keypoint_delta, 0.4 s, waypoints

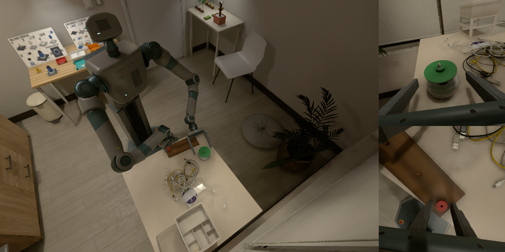R -191 1264 634, 0 100 -1, -46 0 -89, 48. L 79 1248 614, 38 44 -81, -91 0 -42, 128. Base. Camera 1290, -2 83 56, 100 2 0

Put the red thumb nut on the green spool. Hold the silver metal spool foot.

R500501500500499499500499499 L510522478499501501499501501 B500500500
